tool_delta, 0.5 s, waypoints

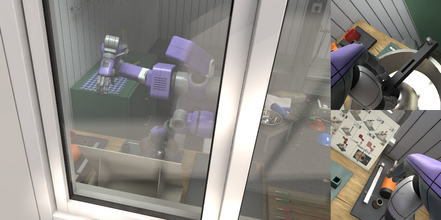R -246 785 1502, 0 100 0, -22 0 -98, 96, tips 15 -12 123, 21 106 124, 4 106 125, -13 107 122. L 14 995 1327, -1 100 2, 88 2 -47, 25, tips 16 -25 124, 21 -65 125, 4 -65 125, -12 -59 122. Base. Camera 1087, 2 51 86, 100 -5 0

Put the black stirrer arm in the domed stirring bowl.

R500500500 L500500502500500500513t500508500i500491500m500491500r500491500 B500500500
